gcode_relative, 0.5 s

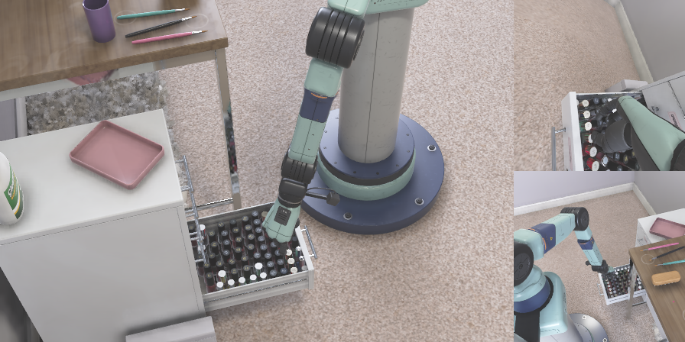R 367 -306 236, -22 8 -97, 76 -61 -22, 1, tips 15 39 124, 21 77 126, 6 34 76, -9 29 73, -19 29 83. Camera 1431 -485 1820, -63 7 -77, 16 99 -5

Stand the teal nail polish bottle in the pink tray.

G91 G1 X0.3 Y2.5 Z-10.3 A0.3 B0.0 C-0.6 S1.9
M100 (middle) -0.2 0.5 -1.4
M100 (ring) -0.5 1.8 -3.5
M100 (little) 0.2 -0.3 -4.1
